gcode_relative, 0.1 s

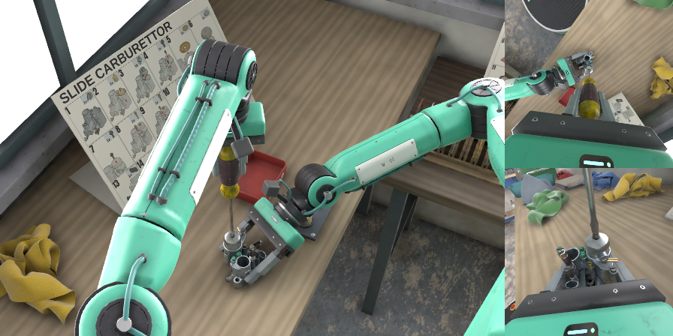R 561 -60 20, 26 85 -46, 96 -29 -1, 75. L 580 -67 279, 1 -1 -100, 73 69 0, 31. Base. Camera 139 433 1053, 40 -51 -76, -79 -61 -1

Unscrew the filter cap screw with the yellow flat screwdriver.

T1 G91 G1 X0.0 Y0.0 Z0.0 A0.0 B0.0 C0.0 S65.4
T2 G91 G1 X0.2 Y0.4 Z0.1 A0.2 B-0.2 C11.0 S0.0
